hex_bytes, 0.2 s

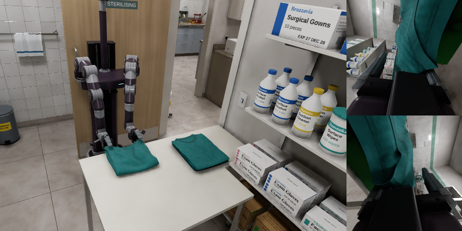R -314 1007 1257, 48 6 -87, 3 -100 -6, 94. L -133 1006 1369, 49 7 -87, -3 100 6, 94. Base. Camera 1815, 5 48 87, 99 -10 0

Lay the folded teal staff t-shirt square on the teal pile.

8058267A780080080000080A7D77B080F800809000800800800
